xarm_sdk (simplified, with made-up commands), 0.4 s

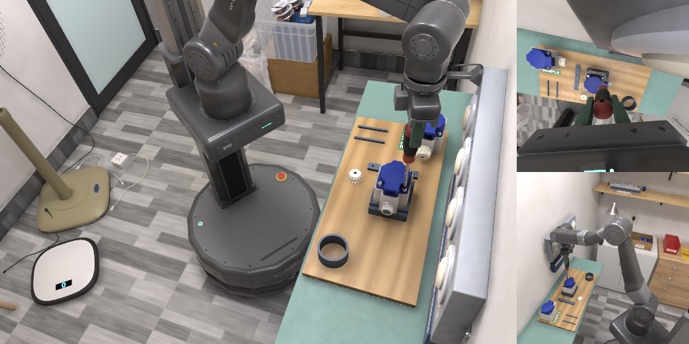R 595 172 1090, 0 0 -100, 80 -60 0, 31. Base. Camera 1000 -321 1750, -60 23 -77, 52 84 -15
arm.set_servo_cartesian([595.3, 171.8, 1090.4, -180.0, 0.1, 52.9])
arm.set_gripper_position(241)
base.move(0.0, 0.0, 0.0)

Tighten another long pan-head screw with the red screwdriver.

arm.set_servo_cartesian([595.0, 172.4, 1087.6, -180.1, 0.1, 2.3])
arm.set_gripper_position(0)
